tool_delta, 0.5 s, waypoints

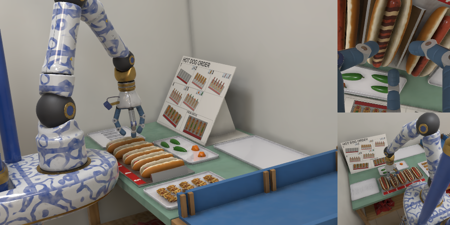R -176 523 1846, 0 100 0, -24 0 97, 45, tips 0 -30 146, 26 16 146, -26 15 147. Base. Camera 609, -2 24 97, 100 9 0

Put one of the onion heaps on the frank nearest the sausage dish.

R464338500501501564501t500500500i500500500m500500500 B500500500
